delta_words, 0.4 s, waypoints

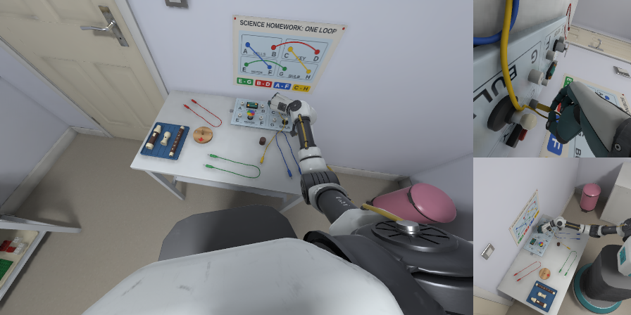R 216 577 645, 15 40 90, -99 -1 17, 0, tips 17 38 106, 19 53 108, 7 44 64, -10 41 57, -22 41 51. Base. Head -9 57. Camera 638, 1 88 47, 100 -1 0

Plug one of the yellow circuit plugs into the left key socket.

R down 3 away 3 tipaway 0t503516491i504484489m500501499r500501499l500500500
